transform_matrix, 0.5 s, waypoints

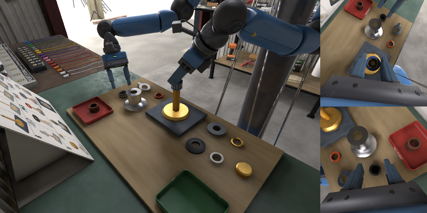R 566 -338 73, 19 54 -82, 94 -34 0, 53. L 505 -93 168, 20 -54 -82, -94 -34 0, 36. Base. Camera 886 257 441, -53 -60 -60, -73 68 -3
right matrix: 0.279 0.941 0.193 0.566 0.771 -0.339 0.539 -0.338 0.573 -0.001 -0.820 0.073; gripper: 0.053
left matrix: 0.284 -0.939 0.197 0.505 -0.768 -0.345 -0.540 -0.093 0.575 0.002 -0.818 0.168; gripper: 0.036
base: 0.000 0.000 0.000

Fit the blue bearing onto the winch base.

right matrix: 0.279 0.941 0.193 0.567 0.771 -0.339 0.539 -0.338 0.573 -0.001 -0.820 0.073
left matrix: 0.284 -0.938 0.198 0.505 -0.768 -0.346 -0.539 -0.093 0.574 0.002 -0.819 0.096; gripper: 0.026
